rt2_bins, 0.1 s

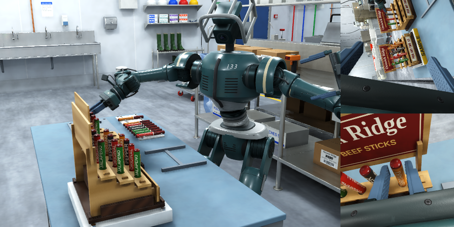R 562 -349 189, 75 -43 -50, -49 -87 0, 27. L 345 445 366, 28 -90 -34, 14 39 -91, 110. Base. Camera 1508 763 567, -77 -58 -26, -59 80 -2

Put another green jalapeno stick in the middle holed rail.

0 125 129 131 128 128 128 193 128 128 128 128 128 128 0 128 128 128
